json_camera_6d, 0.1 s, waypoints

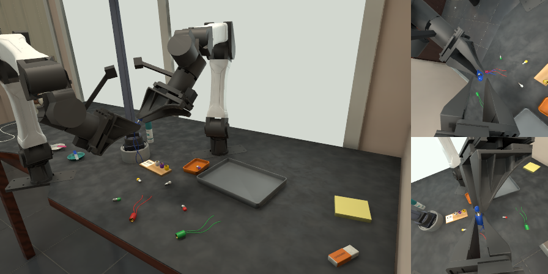R -175 -28 680, 68 35 65, 60 24 -76, 13. L -154 -51 684, -50 86 -11, 25 26 93, 27. Camera 444, -5 -92 -38
{"right": {"position": [-0.175, -0.028, 0.680], "rotation": [0.421, -0.906, 0.048, 0.605, 0.240, -0.760], "gripper": 0.013}, "left": {"position": [-0.154, -0.051, 0.684], "rotation": [-0.831, -0.437, 0.343, 0.247, 0.261, 0.933], "gripper": 0.027}}

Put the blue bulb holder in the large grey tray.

{"right": {"position": [-0.175, -0.028, 0.679], "rotation": [0.415, -0.908, 0.056, 0.607, 0.231, -0.760], "gripper": 0.003}, "left": {"position": [-0.154, -0.051, 0.685], "rotation": [-0.862, -0.491, 0.130, 0.059, 0.158, 0.986], "gripper": 0.027}}
